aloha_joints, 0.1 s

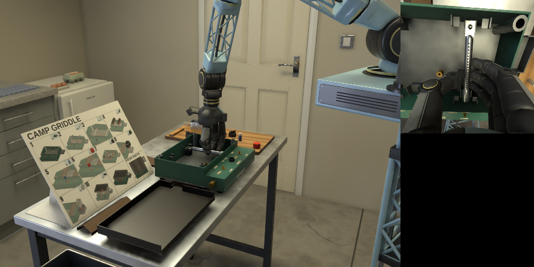R joints -46 56 -25 112 58 24 46, 600 254 64, 2 1 -100, 35 -94 0, 9, tips 0 -16 175, 30 16 177, 0 16 178, -30 16 178. Torso joints 700. Base. Camera -404 1228 611, 70 -64 -33, -68 -74 -1
[-0.797, 0.977, -0.437, 1.951, 1.008, 0.421, 0.796, 0.06, 0.000, -0.016, 0.175, 0.030, 0.016, 0.177, 0.000, 0.016, 0.178, -0.030, 0.016, 0.178, 0.700, 0.000, 0.000, 0.000]

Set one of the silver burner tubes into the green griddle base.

[-0.787, 0.985, -0.424, 1.947, 1.017, 0.409, 0.786, 0.00, 0.000, -0.005, 0.171, 0.030, 0.009, 0.175, 0.000, 0.009, 0.175, -0.030, 0.009, 0.175, 0.700, 0.000, 0.000, 0.000]
